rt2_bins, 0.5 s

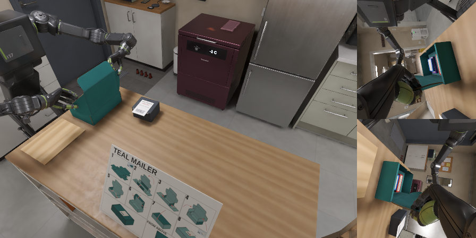R 573 -81 1030, 54 60 -59, -72 69 3, 2, tips 14 32 124, 20 45 124, 4 52 125, -12 60 121, -28 49 109. L 569 224 1030, 54 -60 -60, 73 69 -3, 0, tips 15 -37 124, 20 -50 124, 4 -53 126, -13 -55 121, -28 -51 109. Base. Camera 1353 -509 1702, -32 63 -71, 88 47 3

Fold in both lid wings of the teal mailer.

0 119 132 128 128 129 118 255 128 128 128 128 128 128 128 128 128 128 128 128 128 128 128 120 124 128 127 129 138 255 128 129 129 128 129 128 128 128 128 128 128 128 128 128 128 128 128 128
